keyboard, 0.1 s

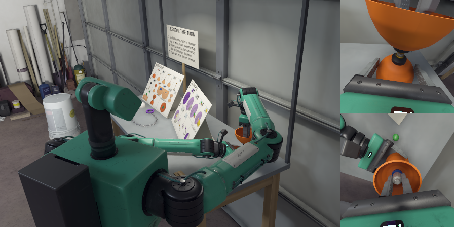R 320 733 1275, 0 100 0, 50 1 86, 24. L 314 834 1273, 91 35 21, 22 0 -97, 97. Base. Camera 871, -3 42 91, 100 7 0

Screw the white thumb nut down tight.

R> e11 x11 L> x2
